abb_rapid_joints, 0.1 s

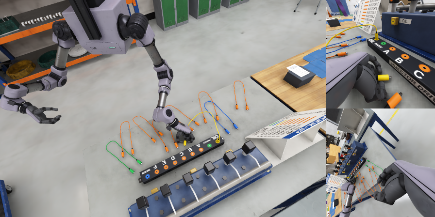R joints 20 32 108 91 -100 69, 455 -200 273, -48 86 -18, 67 23 -70, 24, tips 15 27 125, 22 66 126, 5 66 125, -13 67 122, -32 68 110. L joints -8 17 91 -26 -70 128, 417 496 -1, 52 7 -85, 27 -96 8, 13, tips 15 -27 108, 23 -66 110, 5 -43 75, -11 -40 66, -27 -38 59. Torso joints 500. Base. Camera 820 557 893, -57 -22 -79, -18 97 -13
T_ROB_R: MoveAbsJ [19.9,31.5,107.9,91.4,-100.1,68.9], vmax, fine, tool0;
T_ROB_R: g_MoveTo 24.1;
T_ROB_R: Set_thumb [15.2,27.2,124.6];
T_ROB_R: Set_index [22.2,66.2,125.5];
T_ROB_R: Set_middle [5.0,66.4,125.1];
T_ROB_R: Set_ring [-12.5,66.5,121.8];
T_ROB_R: Set_little [-32.4,67.6,109.7];
T_ROB_L: MoveAbsJ [-8.1,17.0,90.6,-25.8,-69.9,128.1], vmax, fine, tool0;
T_ROB_L: g_MoveTo 12.5;
T_ROB_L: Set_thumb [15.3,-27.1,108.4];
T_ROB_L: Set_index [22.6,-65.9,109.6];
T_ROB_L: Set_middle [5.0,-43.3,74.7];
T_ROB_L: Set_ring [-11.3,-39.9,66.1];
T_ROB_L: Set_little [-27.0,-37.5,59.2];
Set_torso [500.2];
Set_base [0.0,0.0,0.0];

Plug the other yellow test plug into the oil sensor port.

T_ROB_R: g_MoveTo 24.5;
T_ROB_R: Set_thumb [15.3,27.0,124.6];
T_ROB_R: Set_index [22.3,66.2,125.7];
T_ROB_R: Set_middle [5.0,66.5,125.3];
T_ROB_R: Set_ring [-12.9,66.4,121.8];
T_ROB_L: MoveAbsJ [-8.2,16.9,90.4,-25.9,-69.5,128.4], vmax, fine, tool0;
T_ROB_L: g_MoveTo 12.8;
T_ROB_L: Set_thumb [15.3,-26.1,108.4];
T_ROB_L: Set_index [22.7,-66.7,109.8];
T_ROB_L: Set_middle [5.0,-43.5,74.1];
T_ROB_L: Set_ring [-11.5,-40.4,65.8];
T_ROB_L: Set_little [-27.4,-37.8,59.2];
Set_base [0.0,0.1,0.0];
